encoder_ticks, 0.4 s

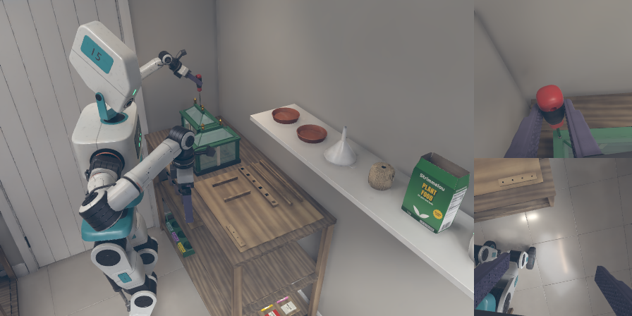R joints 159 73 -129 119 -61 106 -137, 320 -350 342, 0 0 -100, 0 -100 0, 128. L joints 122 104 -97 85 -103 67 4, 423 741 319, 65 30 -70, 42 -91 0, 33. Torso joints 391. Base. Camera 340 -1297 1159, 12 82 -56, 99 -15 0
3855,2877,577,3400,1351,3251,493,128,3436,3233,944,3013,872,2815,2097,33,391,0,0,2048

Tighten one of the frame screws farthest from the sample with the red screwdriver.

3854,2872,577,3399,1353,3249,495,128,3469,3212,925,2889,1023,2839,1826,0,391,0,0,2048
